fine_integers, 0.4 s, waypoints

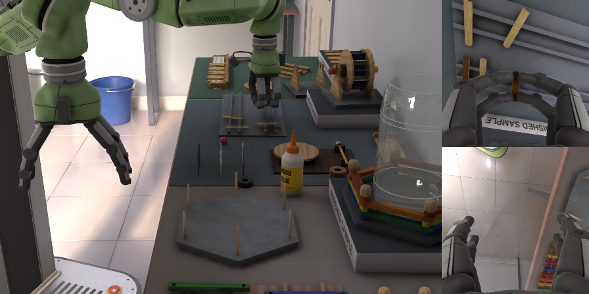R 462 -417 129, 0 0 -100, 89 45 0, 126, tips 18 -74 147, 18 74 147, -18 74 147, -18 -74 147. L 561 239 37, 1 0 -100, -52 85 0, 5, tips 18 11 130, 18 -11 130, -18 -11 130, -18 11 131. Base. Camera 951 -1079 503, -33 86 -39, 93 35 -1
46178,-41732,12861,16413,26770,-19,12610,1842,-7384,14667,1842,7366,14673,-1842,7367,14673,-1842,-7366,14673,56089,23891,3666,-8522,30183,-3,540,1793,1084,13031,1842,-1056,13047,-1842,-1092,13047,-1842,1063,13080,0,0,0

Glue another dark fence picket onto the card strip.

46151,-41661,12902,16404,26755,-33,12610,1842,-7381,14669,1842,7362,14675,-1842,7362,14675,-1842,-7362,14675,46880,37379,5648,-7610,30511,44,0,1796,806,12900,1842,-644,12838,-1842,-595,12730,-1842,551,12799,-13,7,1
